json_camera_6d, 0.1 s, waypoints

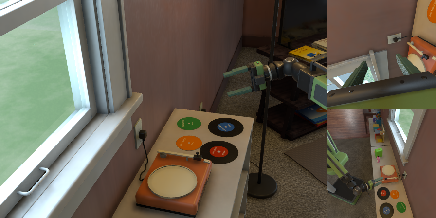R 263 -99 1626, -96 28 4, 26 82 51, 80. Camera 1094, -4 -86 -50
{"arm": {"position": [0.263, -0.099, 1.626], "rotation": [-0.107, -0.495, 0.862, 0.261, 0.823, 0.505], "gripper": 0.080}}

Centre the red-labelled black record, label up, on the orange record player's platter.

{"arm": {"position": [0.265, -0.057, 1.650], "rotation": [-0.107, -0.496, 0.862, 0.248, 0.826, 0.506], "gripper": 0.080}}
